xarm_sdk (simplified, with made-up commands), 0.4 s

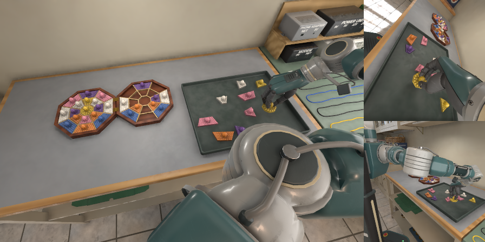R 122 -562 868, 1 -1 -100, 73 68 0, 8, tips 15 33 124, 24 57 126, 6 56 125, -10 40 58, -21 40 53. Base. Head -46 57. Camera 97 -56 1345, 38 -39 -84, -72 -69 0
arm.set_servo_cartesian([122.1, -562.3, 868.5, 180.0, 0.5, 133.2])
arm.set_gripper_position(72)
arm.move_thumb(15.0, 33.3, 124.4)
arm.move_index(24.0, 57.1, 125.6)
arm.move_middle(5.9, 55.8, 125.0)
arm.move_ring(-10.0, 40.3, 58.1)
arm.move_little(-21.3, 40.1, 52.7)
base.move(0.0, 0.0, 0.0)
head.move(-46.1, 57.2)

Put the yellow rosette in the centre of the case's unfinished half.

arm.set_servo_cartesian([122.3, -562.8, 870.2, 179.9, 0.5, 133.2])
arm.set_gripper_position(0)
arm.move_thumb(17.0, 48.3, 119.4)
arm.move_index(22.0, 48.1, 122.7)
arm.move_middle(5.7, 50.1, 122.2)
arm.move_ring(-9.8, 43.2, 55.7)
arm.move_little(-21.2, 41.1, 51.2)
base.move(0.0, -0.1, 0.0)
head.move(-46.0, 57.2)
